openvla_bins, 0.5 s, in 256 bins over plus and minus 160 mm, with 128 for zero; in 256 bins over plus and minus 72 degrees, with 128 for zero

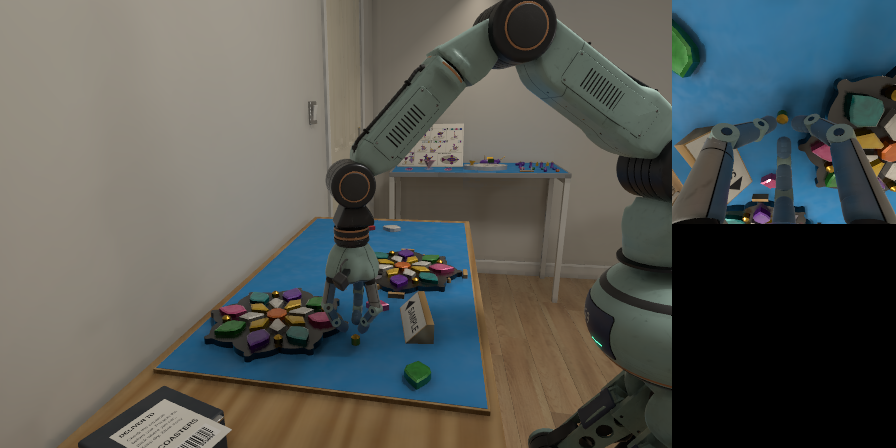R 32 175 796, 4 96 27, -73 -16 67, 21, tips 0 -18 147, 16 9 147, -16 9 147. Base. Camera 433, -3 -96 -26

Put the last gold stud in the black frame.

128 137 129 128 128 128 38 128 128 128 128 128 128 128 128 128 128 128 128
